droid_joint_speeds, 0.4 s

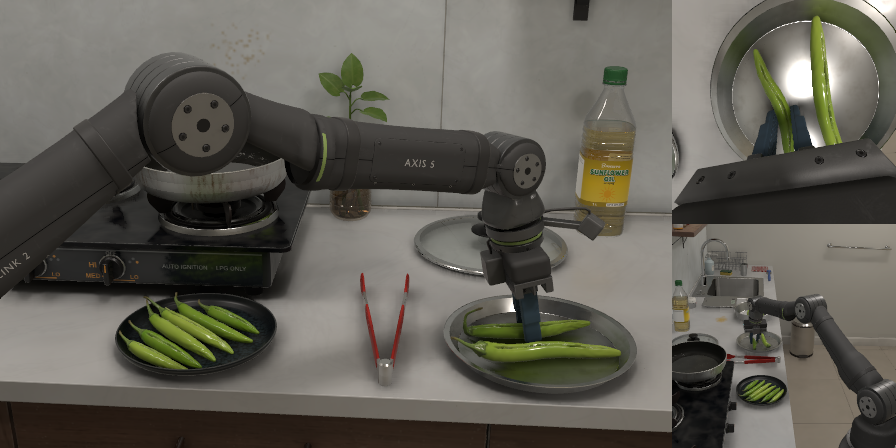R joints 13 68 34 -5 68 23, 801 -195 880, 16 -11 -98, -57 -82 0, 20. Camera -9 -779 1405, 60 71 -37, 77 -64 0

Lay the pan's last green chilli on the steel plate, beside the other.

[0.00, 0.00, 0.00, 0.00, 0.00, 0.00, 0.64]
